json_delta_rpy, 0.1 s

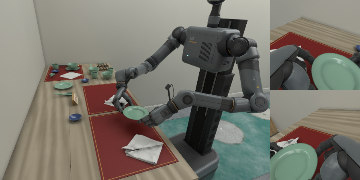R 639 32 848, -24 69 -68, 96 25 -9, 28, tips 17 16 123, 26 76 125, 6 44 74, -13 40 66. L 601 137 847, 25 -69 -68, -91 -41 9, 39, tips 17 -8 123, 27 -84 125, 6 -44 74, -13 -41 65. Base. Camera 1006 687 1319, -48 -77 -42, -86 51 5

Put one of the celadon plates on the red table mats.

{"right": {"position": {"x": 0.1, "y": 0.0, "z": -12.2}, "rotation": {"roll": -0.4, "pitch": -0.2, "yaw": 0.1}, "grip": 0.28}, "left": {"position": {"x": 0.0, "y": 0.5, "z": -12.9}, "rotation": {"roll": 0.4, "pitch": 0.3, "yaw": 0.5}}}
